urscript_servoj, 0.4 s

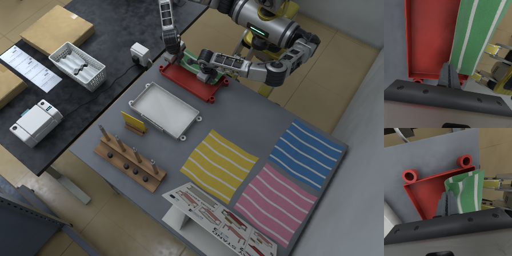R joints 121 54 -122 107 -66 88 -46, 386 -260 52, -20 -1 -98, -98 -3 20, 3. L joints 106 1 -101 81 119 -84 -12, 378 -70 51, -20 -1 -98, -98 -4 20, 2. Torso joints 238. Base. Camera 1097 405 1236, -35 -29 -89, -62 78 -1
servoj([2.1165, 0.9344, -2.1230, 1.8599, -1.1517, 1.5405, -0.8094]) # right
rq_move(249) # right
servoj([1.8445, 0.0179, -1.7632, 1.4117, 2.0768, -1.4716, -0.2100]) # left
rq_move(250) # left
set_torso([0.238])
set_base([0.000, 0.000, 0.0000])

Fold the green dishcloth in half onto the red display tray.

servoj([2.0488, 0.8546, -2.1147, 1.7108, -1.1154, 1.5637, -0.8832]) # right
rq_move(242) # right
servoj([1.7904, -0.0132, -1.7639, 1.2592, 2.0908, -1.5316, -0.3164]) # left
rq_move(242) # left
